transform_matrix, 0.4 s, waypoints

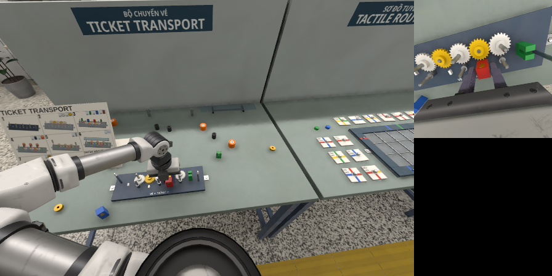R 603 105 868, 0 -1 -100, -1 -100 1, 34. Base. Camera 250 -10 1471, 69 -9 -72, -12 -99 0
matrix: 1.000 -0.007 0.000 0.603 -0.007 -1.000 -0.007 0.105 0.000 0.007 -1.000 0.868; gripper: 0.034
base: 0.000 0.000 0.000

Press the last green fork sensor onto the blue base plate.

matrix: 0.999 0.041 0.000 0.611 0.041 -0.999 -0.007 0.101 0.000 0.007 -1.000 0.898
